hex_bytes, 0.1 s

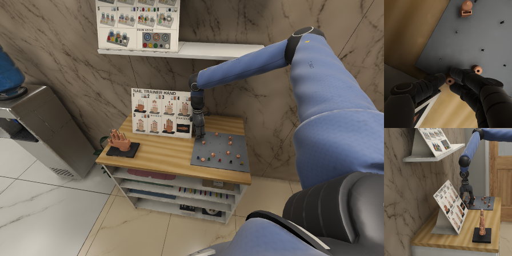R 37 706 679, 3 100 -6, 33 -7 -94, 7, tips 0 -16 177, 15 13 178, -15 14 178. Head -26 43. Camera 746, 0 69 72, 100 0 0

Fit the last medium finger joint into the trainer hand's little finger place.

7FF7FE7EB800800800FFF800800800800800800800800800800800
